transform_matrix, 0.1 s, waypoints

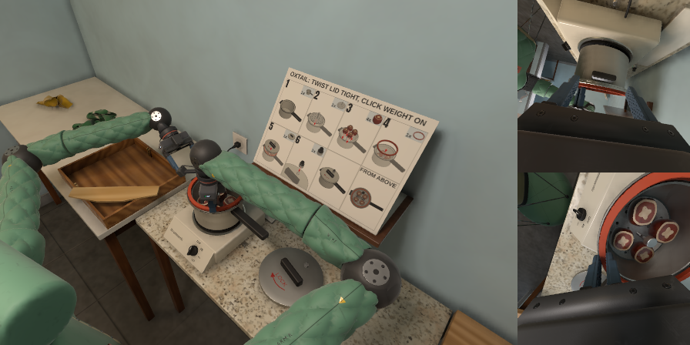R 587 92 990, 0 0 -100, 76 65 0, 10. L 676 312 985, -9 -81 -57, 99 -11 0, 85. Camera 173 -434 1716, 58 48 -66, 64 -76 1
right matrix: -0.646 0.763 0.003 0.587 0.763 0.646 -0.001 0.092 -0.003 0.001 -1.000 0.990; gripper: 0.010
left matrix: 0.062 0.994 -0.094 0.676 0.571 -0.113 -0.813 0.312 -0.818 -0.003 -0.575 0.985; gripper: 0.085

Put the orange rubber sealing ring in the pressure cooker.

right matrix: -0.639 0.769 0.004 0.587 0.769 0.639 0.000 0.092 -0.003 0.003 -1.000 0.988; gripper: 0.022
left matrix: 0.075 0.992 -0.099 0.676 0.578 -0.124 -0.807 0.313 -0.813 0.003 -0.583 0.985
